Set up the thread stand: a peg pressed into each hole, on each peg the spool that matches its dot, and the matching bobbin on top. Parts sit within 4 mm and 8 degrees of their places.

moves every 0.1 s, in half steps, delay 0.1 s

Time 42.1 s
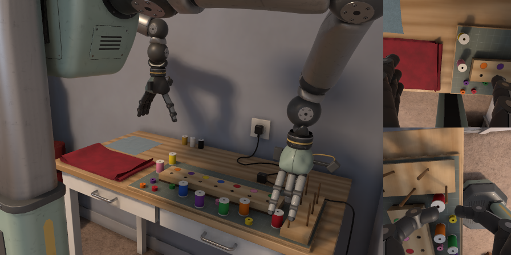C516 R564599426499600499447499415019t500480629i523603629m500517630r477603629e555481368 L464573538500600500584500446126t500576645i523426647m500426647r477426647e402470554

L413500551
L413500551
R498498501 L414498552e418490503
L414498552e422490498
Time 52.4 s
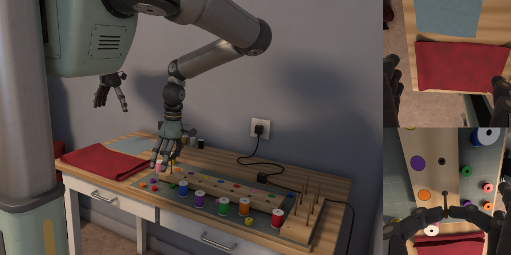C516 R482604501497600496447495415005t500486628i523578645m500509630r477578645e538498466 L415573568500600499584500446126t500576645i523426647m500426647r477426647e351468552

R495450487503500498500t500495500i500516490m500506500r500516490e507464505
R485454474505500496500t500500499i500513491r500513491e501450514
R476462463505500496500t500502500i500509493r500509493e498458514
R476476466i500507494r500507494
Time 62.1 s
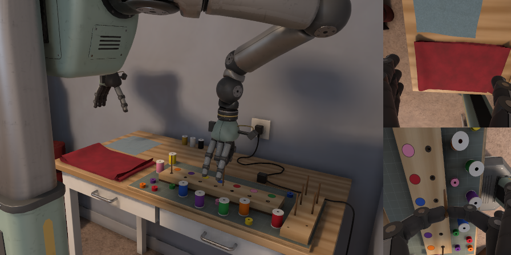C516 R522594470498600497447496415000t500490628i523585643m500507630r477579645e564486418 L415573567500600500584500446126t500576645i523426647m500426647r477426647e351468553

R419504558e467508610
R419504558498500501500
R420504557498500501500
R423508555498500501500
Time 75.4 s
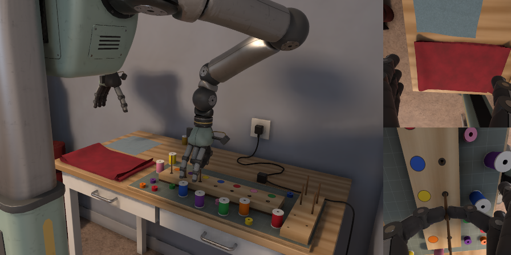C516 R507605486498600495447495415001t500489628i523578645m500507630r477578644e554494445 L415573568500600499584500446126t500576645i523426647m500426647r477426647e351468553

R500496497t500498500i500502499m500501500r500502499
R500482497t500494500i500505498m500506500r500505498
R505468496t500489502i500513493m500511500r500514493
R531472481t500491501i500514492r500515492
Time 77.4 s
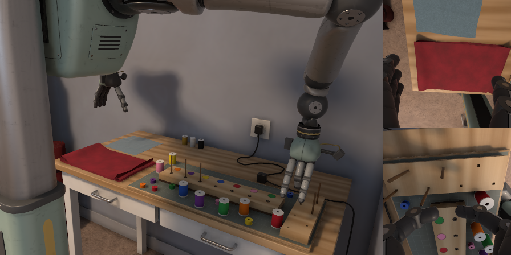C516 R579599447499600499448499415020t500480629i523603629m500518630r477602629e563481392 L415572567500600500584500446126t500576645i523426647m500426647r477426647e351468552

R537498479
R515498490
R503498498
hold
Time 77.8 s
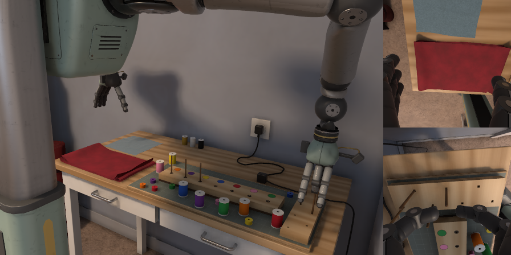C516 R587599443499600500448499415020t500480629i523603629m500518630r477602629e563481389 L415572567500600500584500446126t500576645i523426647m500426647r477426647e351468553

hold
hold
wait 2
R494498499
hold
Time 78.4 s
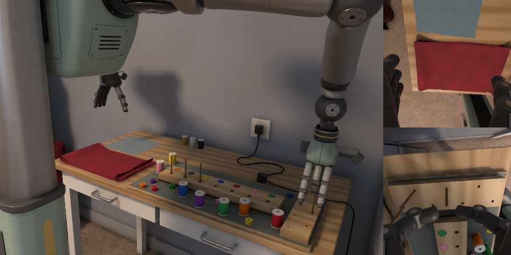C516 R587599443499600500448499415020t500480629i523603629m500518630r477602629e563481390 L415572567500600500584500446126t500576645i523426647m500426647r477426647e351468552

R497496500
hold
hold
R497512500502502499500t500503500m500497500
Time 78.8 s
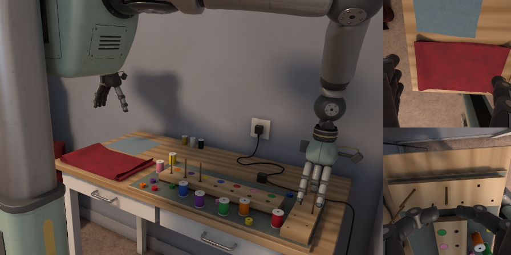C516 R587599443500600500448499415020t500480629i523603629m500518630r477602629e563481389 L415572567500600500584500446126t500576645i523426647m500426647r477426647e351468552

R497526500t500505500m500495500
R497530500
R497526500t500504500m500495500e501518514
R497516500t500503500m500495500e499516506
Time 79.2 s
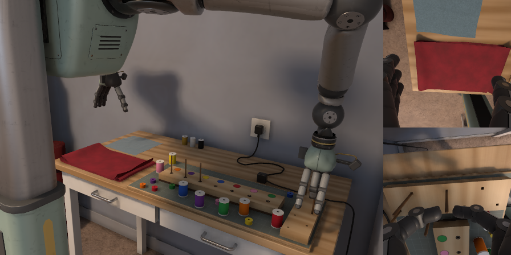C516 R587605443500600500447500415012t500484629i523603629m500514630r477602629e563482391 L415572567500600500584500446126t500576645i523426647m500426647r477426647e351468552

Rt500503500m500495500
Rt500503500m500495500
R499496498t500504500m500495500
Rt500504500m500495500
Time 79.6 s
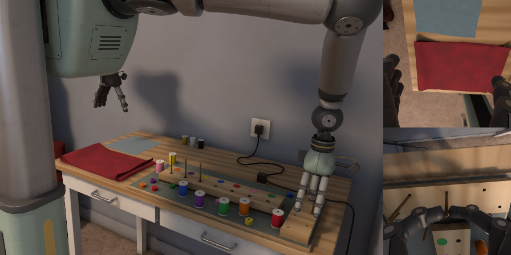C516 R586606443500600500447500415004t500487629i523603629m500509631r477602629e563484392 L415572567500600500584500446126t500576645i523426647m500426647r477426647e351468552

R499496498t500502500m500498500
R499484498t500506495i500499501m500489492r500498502
R499468498t500513490i500496504m500479483r500496503
R499448498t500518485i500493506m500473475r500494505
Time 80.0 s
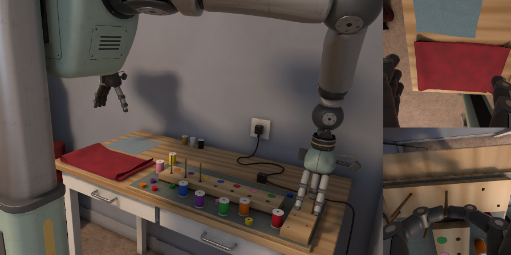C516 R587604443500600500447500415000t500489629i523602630m500507630r477601630e563484391 L415572567500600500584500446126t500576645i523426647m500426647r477426647e351468552

R491440502t500517487i500492506m500473477r500494505
R456460519t500518487i500493505m500472476r500494505
R420486537t500516489i500494505m500474479r500493505
R403498545i500493504m500474480r500493504
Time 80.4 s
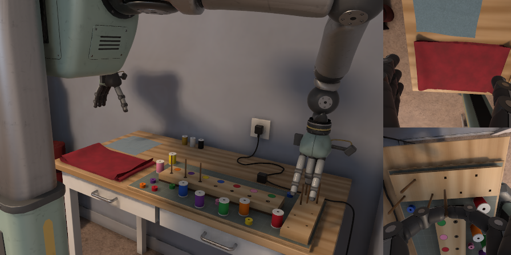C516 R580595446500600501447500415000t500490628i523593637m500507630r477595635e562481386 L415572567500600500584500446126t500576645i523426647m500426647r477426647e351468552

R400498548t500512491i500493504m500479484r500493504e508502539
R400500545t500509494i500493504m500484489r500493504e508504549
R402500544498500501500t500508495i500493504m500486490r500493504e508504559
R400500545497500502500i500493504r500494503
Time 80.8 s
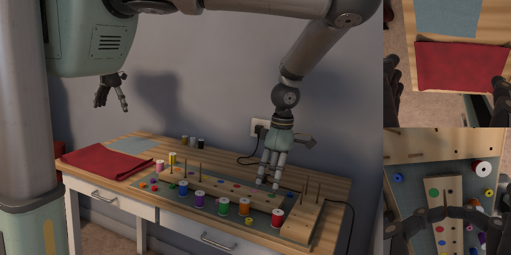C516 R559595457500600500447500415000t500489629i523586641m500506630r477587640e564481394 L415573567500600499584500446126t500576645i523426647m500426647r477426647e351468553

R403500545497500502500i500494503r500494503
R403502545497500502500
R403502545497500502500i500497501r500496502
R405502544
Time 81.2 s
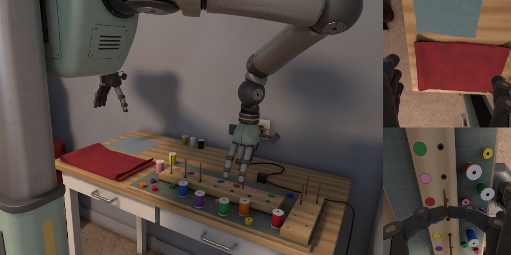C516 R537596467498600497447497416000t500489629i523579645m500506630r477580643e564484409 L415573567500600500584500446126t500576645i523426647m500426647r477426647e351468553

R411504542498498501500e483518592
R432508530498498501500e482512578
R458508518498500501500
R481504508
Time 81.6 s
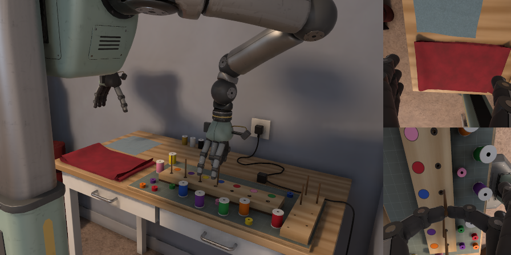C516 R520597475498600495447495415000t500489629i523578645m500506630r477578644e562488428 L415573568500600499584500446126t500576645i523426647m500426647r477426647e351468552

R493502501
hold
hold
hold
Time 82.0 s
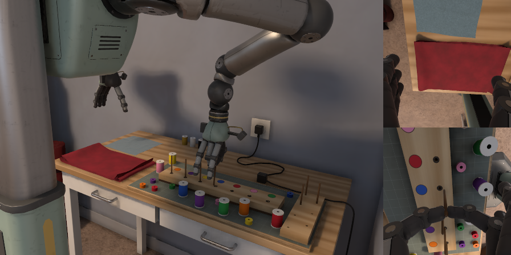C516 R518598476497600495447494415000t500489629i523578645m500506630r477578644e561489431 L415572567500600500584500446126t500576645i523426647m500426647r477426647e351468552

hold
R502498496
hold
hold
R500500500
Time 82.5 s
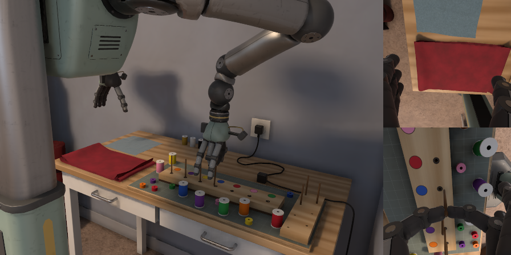C516 R518598476497600495447494415000t500489629i523578645m500506630r477578644e561489430 L415573567500600500584500446126t500576645i523426647m500426647r477426647e351468552

hold
hold
R505498503
R511500507
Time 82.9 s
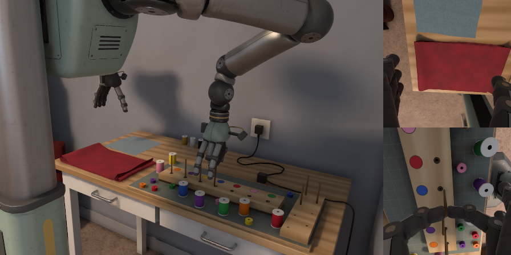C516 R518598476497600495447494415000t500489629i523578645m500506630r477578644e561489430 L415573567500600499584500446126t500576645i523426647m500426647r477426647e351468552

R508502507
R502504503
R498510501
R497514500
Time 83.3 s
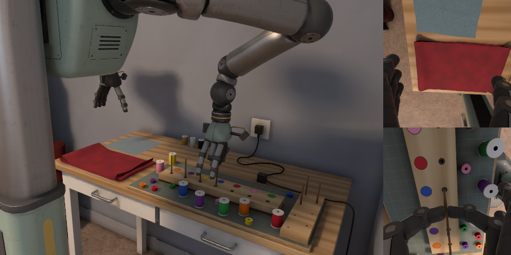C516 R520599478497600495447494415000t500489629i523578645m500506630r477578644e561489431 L415573567500600499584500446126t500576645i523426647m500426647r477426647e351468552

R497510500
hold
Rm500485489r500499501
hold
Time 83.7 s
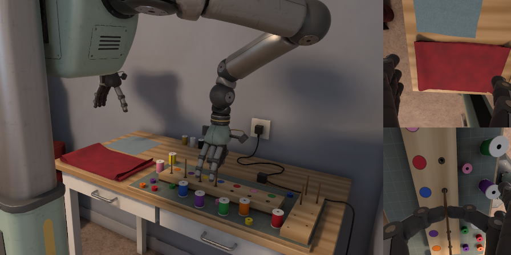C516 R520601478497600495447494415000t500489629i523578645m500506630r477578644e560490432 L415573567500600499584500446126t500576645i523426647m500426647r477426647e351468552

hold
hold
hold
R497502500
R497506500
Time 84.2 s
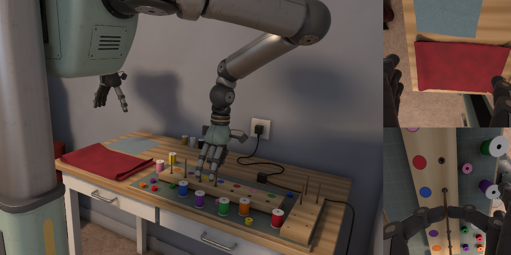C516 R520601478497600495447494415000t500489629i523578645m500506630r477578645e560490432 L415573567500600500584500446126t500576645i523426647m500426647r477426647e351468552

R497512500
R498518497t500509495m500483488
R499522496t500511493m500481485
R502520496t500513492m500478483
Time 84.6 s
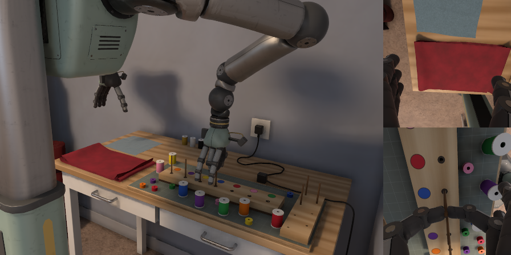C516 R519604478497600495447494415000t500489628i523578645m500506630r477578645e560492432 L415573567500600500584500446126t500576645i523426647m500426647r477426647e351468552

Rt500515490m500476480
R499508496t500517489m500474478
Rt500518488m500472475
hold
Rt500514491m500477482
R500504497t500505497m500491495
R500502497t500499500m500499500
Rm500501500
Rt500499500
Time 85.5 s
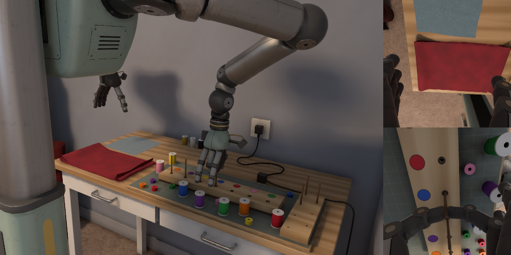C516 R519605478497600495447495415000t500489628i523578645m500507630r477578645e559493433 L415573567500600499584500446126t500576645i523426647m500426647r477426647e351468552

R499500498t500499500m500501500
R499496498t500496500m500503500
R499482498t500492500i500508496m500509500r500508496
R505468496t500490500i500514492m500511500r500514492
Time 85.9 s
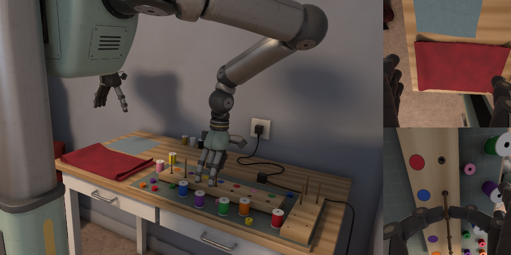C516 R519605478497600495447494415003t500487628i523578645m500509630r477578645e559493433 L415573567500600499584500446126t500576645i523426647m500426647r477426647e351468552

R533470487t500494500i500514492m500508500r500514492
R563482474t500498500i500513491r500513491
R583492466502500499500i500511493r500511492
R590496465t500501501i500509494r500509493e513482439
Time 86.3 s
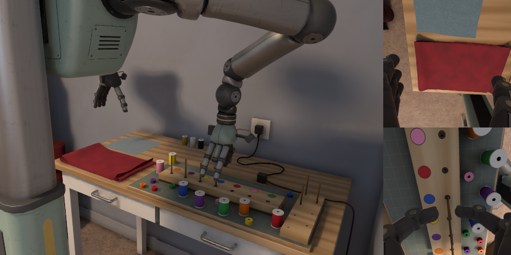C516 R526600476497600495447494415020t500480628i523592637m500518630r477591637e562489426 L415573568500600499584500446126t500576645i523426647m500426647r477426647e351468552

R591498467502500499500i500506495r500506496e510482441
R591498467i500503497r500504497e507486444
R590498465503500498500i500502498r500503498e505484451
R591498464i500502498e502488458
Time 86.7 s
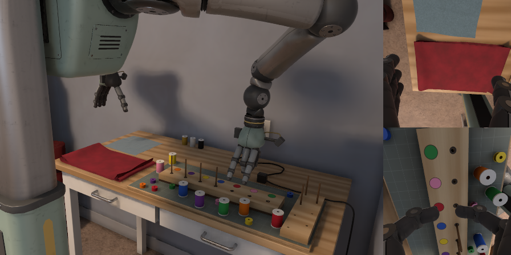C516 R547599469498600497447496415020t500481629i523599632m500518630r477601631e564485412 L415572567500600500584500446126t500576645i523426647m500426647r477426647e351468552

R591498467
R591500467502500499500
R587500468503500498500
R582498469i500503498
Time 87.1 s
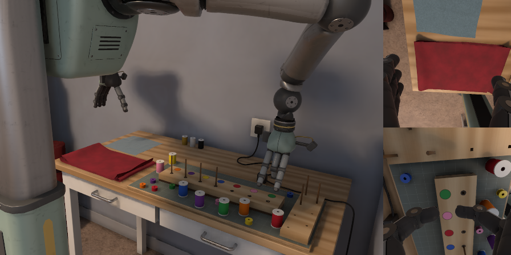C516 R567599461499600498447498415020t500481629i523598633m500518630r477603629e564483402 L415572567500600500584500446126t500576645i523426647m500426647r477426647e351468552

R563498476
R537498486i500504496
R517498492i500503497
hold
